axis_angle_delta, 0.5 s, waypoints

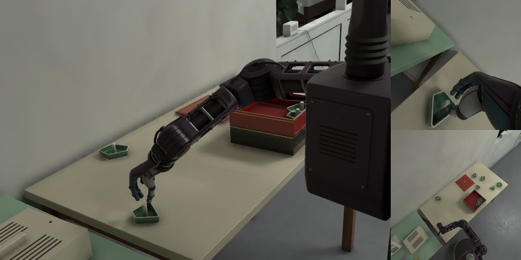R 547 126 62, 5 1 -100, 98 18 5, 19, tips 13 24 105, 20 55 106, 5 55 105, -8 34 55, -18 33 50. Base. Camera -297 708 673, 68 -62 -40, -70 -71 -8

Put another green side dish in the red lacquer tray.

position: 0.0 0.0 -2.5; thumb: 0.0 0.0 0.0; middle: 0.0 0.0 0.0; ring: 0.0 0.0 0.0; little: 0.0 0.0 0.0
base: 0.0 0.0 0.0
